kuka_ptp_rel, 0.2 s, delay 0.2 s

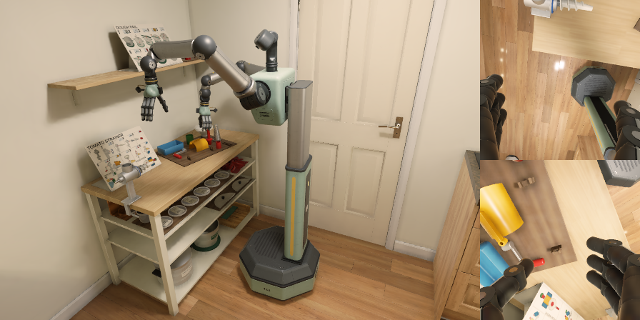R joints 100 26 -106 91 -69 8 10, 583 -87 231, 8 14 -99, -83 55 1, 63, tips 0 -41 145, 23 39 146, 0 40 147, -23 40 146. L joints -20 141 17 89 -78 48 -159, 496 460 489, 0 0 -100, 0 -100 0, 126, tips 0 76 145, 23 -74 147, 0 -74 147, -23 -74 147. Torso joints 846. Base. Camera -491 1594 886, 39 -82 -42, -91 -41 -5

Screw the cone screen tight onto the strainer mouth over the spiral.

R: PTP_REL {A1 0.68, A2 2.09, A3 -1.97, A4 -1.18, A5 0.58, A6 1.86, A7 -10.87}
R: GRIP(63.8)
L: PTP_REL {A1 -0.09, A2 0.06, A3 0.04, A4 -0.07, A5 0.02, A6 0.03, A7 0.01}
